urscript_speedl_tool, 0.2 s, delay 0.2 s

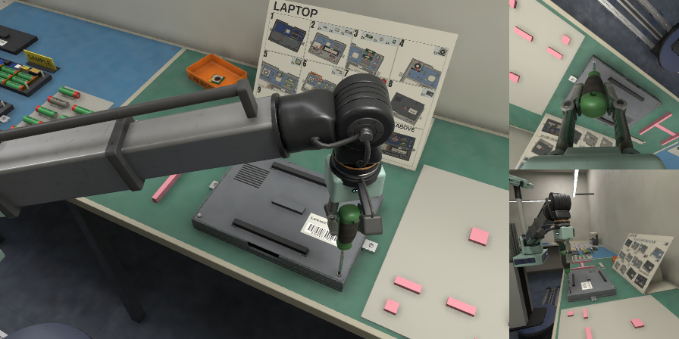R 109 621 446, 0 100 0, -99 0 -13, 31. Base. Camera 820, -4 74 67, 100 6 0

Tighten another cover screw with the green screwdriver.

speedl(in_tool([-0.010, -0.009, -0.035, -0.01, -0.01, -0.07]), a=5)
rq_move(198)
set_base([0.000, 0.000, 0.00])
